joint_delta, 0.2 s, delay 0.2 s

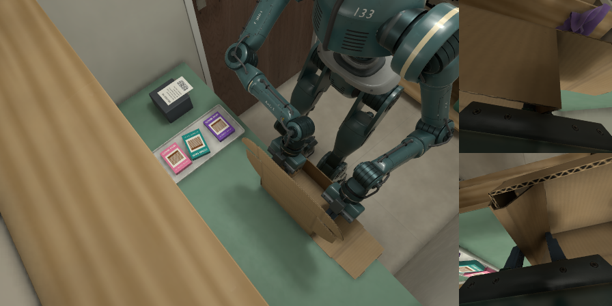R joints 59 -4 -88 83 34 -88 87, 437 110 54, 41 0 -91, 0 100 1, 40. L joints -12 21 5 119 18 -66 6, 434 316 36, 64 0 -76, 0 100 0, 2. Torso joints 440. Base. Camera 732 393 1060, -20 -40 -90, -77 63 -10

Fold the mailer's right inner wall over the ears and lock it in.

R488515490506484516503481 L492500499490505522491498 B500500500
